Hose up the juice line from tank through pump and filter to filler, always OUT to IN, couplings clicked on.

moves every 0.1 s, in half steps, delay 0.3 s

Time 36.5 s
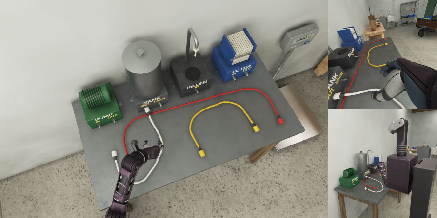C565 R477819354490569571599517497046t513510605i520569605m505569605r491534555l482533550e438821268

R425558497495494483500e494526456
R394580489496488477500e491532439
R368596476498482477500e491534427
R355604461502476480500e490532421
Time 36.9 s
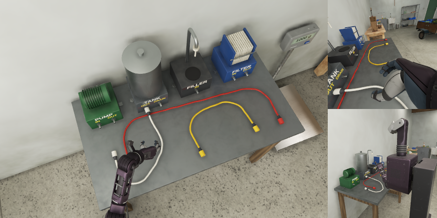C565 R469826354494571570600510499046t513510605i520569605m505569605r491534555l482533550e437824263

R355602447503472484500e492526421
R365592439502472488500e493520426
R393570442503476494500e494514442
R430544459502484498500e499508463
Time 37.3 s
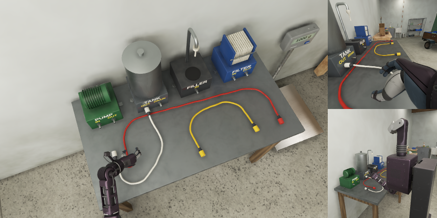C565 R441847346494572569599494515046t513510605i520569605m505569605r491534555l482533550e435830247

R469520480500492500500
R491504496
hold
hold
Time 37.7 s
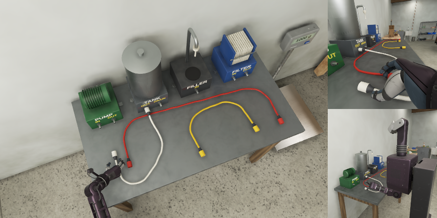C565 R425857337488572569596491526046t513510605i520569605m505569605r491534555l482533550e434832239

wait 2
R500500500
hold
R500500498
hold
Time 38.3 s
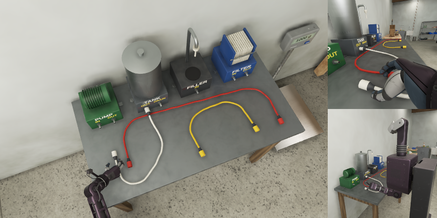C565 R425857338487572569596491527046t513510605i520569605m505569605r491534555l482533550e434832239

hold
hold
R498510512t500504500i500496500m500496500
R496522522500498500500
R493530529t500501500i500499500m500499500
